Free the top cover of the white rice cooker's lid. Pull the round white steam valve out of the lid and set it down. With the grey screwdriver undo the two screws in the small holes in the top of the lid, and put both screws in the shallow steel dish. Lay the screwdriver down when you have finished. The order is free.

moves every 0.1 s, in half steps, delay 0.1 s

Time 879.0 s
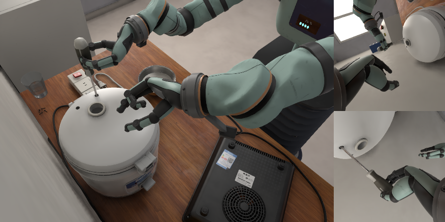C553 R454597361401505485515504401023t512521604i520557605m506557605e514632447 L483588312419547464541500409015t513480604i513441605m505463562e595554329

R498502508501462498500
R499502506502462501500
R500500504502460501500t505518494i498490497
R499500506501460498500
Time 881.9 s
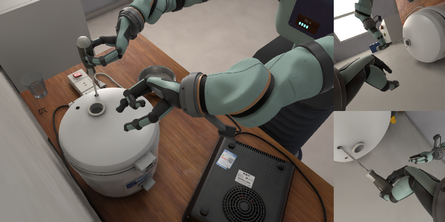C553 R455596362404505473527504404023t514521604i519557605m506556605e507619462 L483588312419547464541500409015t513480604i513441605m505463562e595554329

R505494494495596502500t502518495
R507496495494596499500
R507498495493592501500
R507498495495580502500
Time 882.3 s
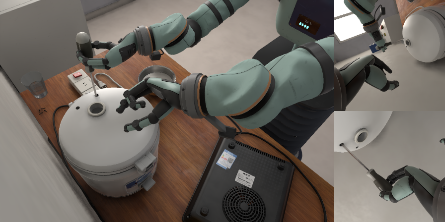C553 R455595363409505541459499409023t514521604i519557605m506556605e518631429 L483588312419547464541500409015t513480604i513441605m505463562e595554329

R507498495497562501500e529448412
R507500499500532500500
hold
R503504504
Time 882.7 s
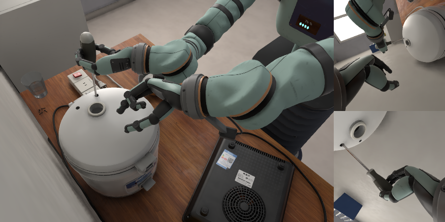C553 R456596363430505571429497430023t514521604i519557605m506556605e525623410 L483588312419547464541500409015t513480604i513441605m505463562e595553329

R503508504
hold
hold
Rt500519495i500491498m499492498
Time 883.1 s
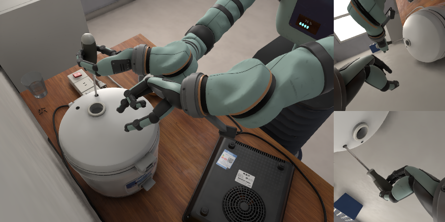C553 R456597363430505571429497430023t514520604i519557605m506556605e526624411 L483588312419547464541500409015t513480604i513441605m505463562e595553329

hold
R500500500
R498500499
R498500499501496498500
R500500500504482497500
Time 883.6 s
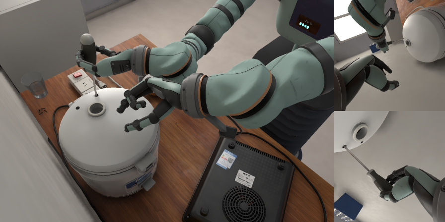C553 R456597363430505571429497430023t513521604i520557605m505556605e525624410 L483588312419547464541500409015t513480604i513441605m505463562e595554329

R500502500504470497500
R499502502503464499500
R498500504503462499500
R498500504505462498500
